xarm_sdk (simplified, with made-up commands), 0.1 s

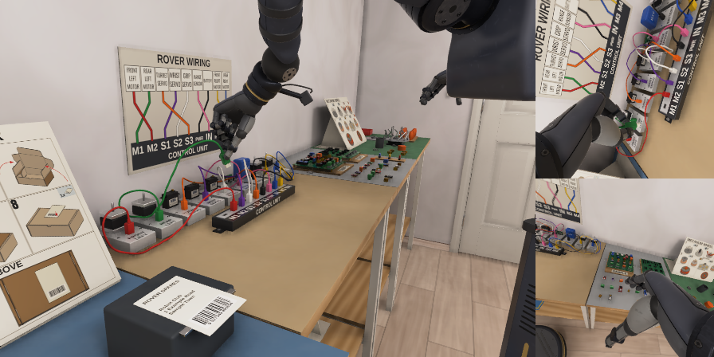R 465 -274 290, -13 32 -94, 92 39 0, 96, tips 15 -12 123, 21 106 124, 4 106 125, -13 107 122, -28 104 102. L 299 534 189, -10 42 -90, -99 -16 3, 0, tips 15 -37 125, 16 -58 127, 7 -45 63, -10 -43 56, -22 -41 51. Base. Camera -440 760 335, 88 -39 -25, -40 -92 2
right.set_servo_cartesian([465.3, -274.1, 290.3, 179.8, -19.9, 112.9])
right.set_gripper_position(850)
right.move_thumb(15.0, -12.1, 123.1)
right.move_index(21.1, 105.7, 124.2)
right.move_middle(4.0, 106.3, 125.3)
right.move_ring(-12.5, 106.7, 121.6)
right.move_little(-28.1, 104.4, 102.2)
left.set_servo_cartesian([299.3, 533.8, 188.5, 178.0, 25.3, -81.7])
left.set_gripper_position(0)
left.move_thumb(15.4, -36.9, 125.0)
left.move_index(15.5, -58.2, 126.7)
left.move_middle(6.7, -44.8, 62.8)
left.move_ring(-10.2, -42.8, 55.8)
left.move_little(-22.4, -41.4, 50.6)
base.move(0.0, 0.0, 0.0)

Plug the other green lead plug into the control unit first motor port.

right.set_servo_cartesian([466.3, -274.1, 289.7, 179.9, -20.0, 112.9])
left.set_servo_cartesian([323.1, 525.9, 178.5, 180.2, 35.0, -68.0])
left.move_thumb(17.9, -54.4, 119.1)
left.move_index(18.9, -40.2, 120.0)
left.move_ring(-10.3, -42.8, 56.4)
left.move_little(-22.0, -41.4, 51.0)
